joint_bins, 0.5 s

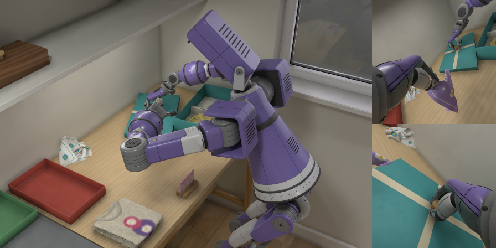R joints 101 40 -98 52 107 -32 -22, 671 -280 39, 1 3 -100, 92 40 2, 15, tips 16 35 122, 22 62 124, 4 69 124, -12 62 122. L joints 104 47 -89 123 38 -56 58, 504 42 175, 18 -11 -98, -83 51 -21, 0, tips 15 -50 122, 22 -58 128, 4 -42 123, -13 -47 122. Torso joints 426. Base. Camera -444 1368 1281, 41 -73 -55, -87 -49 0

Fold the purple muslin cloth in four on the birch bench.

128 128 128 128 128 128 128 0 128 128 128 128 128 128 128 128 128 128 128 128 138 105 139 109 136 134 118 1 128 128 128 128 128 128 128 128 128 128 128 128 128 128 128 128
